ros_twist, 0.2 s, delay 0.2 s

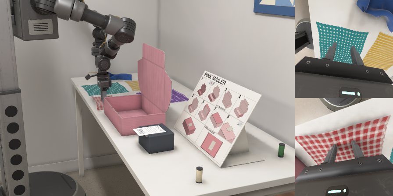R 375 -156 796, 0 0 -100, 25 97 0, 46. L 523 191 913, 1 0 -100, 97 -22 0, 44. Base. Camera -465 -1983 1412, 50 81 -29, 85 -52 1

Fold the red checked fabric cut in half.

right_twist: {linear: {x: 0.001, y: 0.000, z: -0.012}, angular: {x: 0.00, y: 0.00, z: 0.00}}
right_gripper: {position: 0.046}
left_twist: {linear: {x: 0.000, y: 0.000, z: 0.000}, angular: {x: 0.00, y: 0.00, z: 0.00}}
left_gripper: {position: 0.045}
cmd_vel: {linear: {x: 0.000, y: 0.000}, angular: {z: 0.00}}
